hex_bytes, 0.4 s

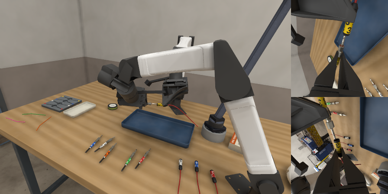R 90 265 557, -7 66 -74, 32 72 61, 11. L 14 273 569, 13 64 76, -8 77 -63, 8. Camera 426, 2 40 92, 100 -5 0

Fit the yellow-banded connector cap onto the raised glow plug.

8587F87FC8018197F3FE1800800800800800800FFF
